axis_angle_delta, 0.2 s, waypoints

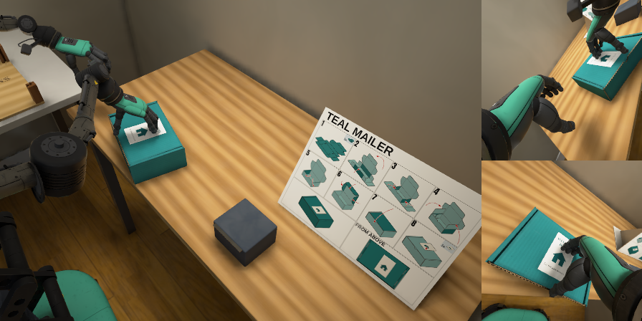R 533 127 103, -18 4 -98, 97 -17 -18, 88, tips 9 -7 124, 21 97 126, 4 97 125, -13 99 122, -28 98 105. L 517 363 168, 22 -15 -96, -79 56 -26, 73, tips 15 -3 124, 21 -91 125, 4 -91 125, -12 -91 121, -27 -92 108. Base. Camera 303 -741 848, 40 56 -73, 81 -58 0

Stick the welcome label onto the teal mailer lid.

right position: -0.1 -0.1 0.6; rotation: 0.02 1.00 0.00 0.9; gripper: 9.3; thumb: -0.1 -0.4 -0.1; index: -0.1 0.1 0.0; middle: 0.2 0.2 0.1; ring: 0.0 0.0 0.0; little: 0.0 0.0 0.0
left position: 0.1 0.0 0.0; thumb: 0.0 0.0 0.0; index: 0.0 0.0 0.0; middle: 0.0 0.0 0.0; ring: 0.0 0.1 0.0; little: 0.0 0.0 0.1
base: 0.0 0.0 0.0
